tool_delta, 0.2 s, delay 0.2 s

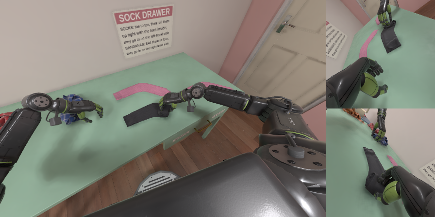R 18 517 394, -22 97 4, -95 -22 21, 27, tips 15 26 124, 21 68 125, 4 68 125, -12 69 122, -28 71 110. L -363 491 317, 0 100 1, -76 0 -65, 38, tips 15 -20 124, 21 -73 125, 4 -73 126, -12 -73 122, -28 -76 109. Base. Head -18 52. Camera 723, 0 79 61, 100 0 0

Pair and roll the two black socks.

R500501502500500500487t501513498i500495499m500497500r500494500l501494500 L500500500500500500501t500500500i500500500m500500499r500500500l500500500 B500500500
